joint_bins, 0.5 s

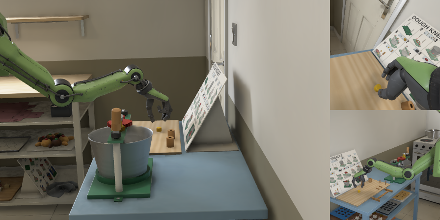R joints 42 -9 63 -69 -11, 695 -56 64, 0 0 -100, 97 25 0, 34, tips 15 22 124, 24 71 126, 6 72 126, -10 40 66. Torso joints 698. Base. Camera 375 -1943 571, 18 95 -24, 98 -19 -3

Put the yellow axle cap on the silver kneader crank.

129 128 125 131 128 92 128 128 128 128 128 128 128 128 128 128 128 128 128 128 128 128
